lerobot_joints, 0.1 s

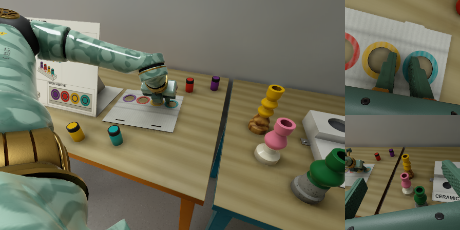R joints 111 48 -34 137 -123 91 18, 427 -95 381, 65 70 -31, 74 -67 4, 110. L joints -12 105 14 120 -139 75 64, 514 470 17, 41 30 -86, 60 -80 1, 19. Torso joints 173. Base. Head 49 41. Camera 200 63 392, 50 56 -66, 75 -66 0
{"right_j1.pos": 111.0, "right_j2.pos": 48.4, "right_j3.pos": -34.2, "right_j4.pos": 137.1, "right_j5.pos": -122.6, "right_j6.pos": 91.5, "right_j7.pos": 18.1, "right_grip.pos": 100, "left_j1.pos": -12.2, "left_j2.pos": 104.9, "left_j3.pos": 14.4, "left_j4.pos": 120.3, "left_j5.pos": -139.4, "left_j6.pos": 75.0, "left_j7.pos": 64.1, "left_grip.pos": 17, "t1.pos": 173.3, "forward.pos": 0.0, "left.pos": 0.0, "turn_left.pos": 0.0, "pan.pos": 48.7, "tilt.pos": 41.3}

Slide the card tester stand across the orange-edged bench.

{"right_j1.pos": 111.1, "right_j2.pos": 48.3, "right_j3.pos": -34.3, "right_j4.pos": 137.1, "right_j5.pos": -122.7, "right_j6.pos": 91.5, "right_j7.pos": 18.1, "right_grip.pos": 100, "left_j1.pos": -9.9, "left_j2.pos": 103.7, "left_j3.pos": 12.8, "left_j4.pos": 125.2, "left_j5.pos": -140.8, "left_j6.pos": 74.7, "left_j7.pos": 61.4, "left_grip.pos": 13, "t1.pos": 173.4, "forward.pos": 0.1, "left.pos": 0.0, "turn_left.pos": 0.0, "pan.pos": 48.7, "tilt.pos": 41.3}
